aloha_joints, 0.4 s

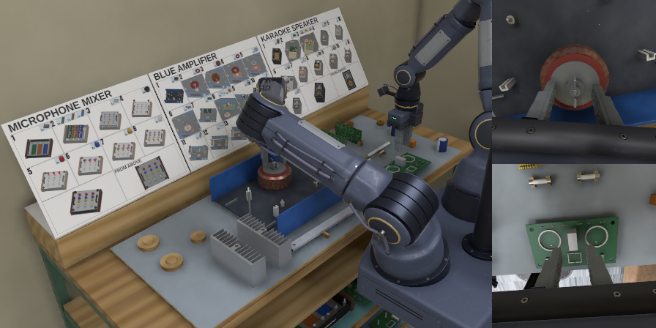R joints 1 21 -14 121 -25 37 7, 367 -291 937, 0 0 -100, -1 -100 0, 31. L joints 2 68 44 65 -62 78 -151, 581 31 936, 0 0 -100, 32 95 0, 46. Torso joints 563. Base. Camera -377 949 1730, 65 -55 -51, -67 -74 -6
[0.043, 1.191, 0.773, 1.139, -1.075, 1.354, -2.627, 0.42, 0.011, 0.358, -0.243, 2.114, -0.438, 0.637, 0.121, 0.28, 0.563, 0.000, 0.000, 0.000]

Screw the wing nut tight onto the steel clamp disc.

[0.000, 1.157, 0.666, 1.138, -0.980, 1.306, -1.797, 0.42, 0.012, 0.361, -0.243, 2.115, -0.438, 0.634, 0.121, 0.28, 0.564, 0.000, 0.000, 0.000]
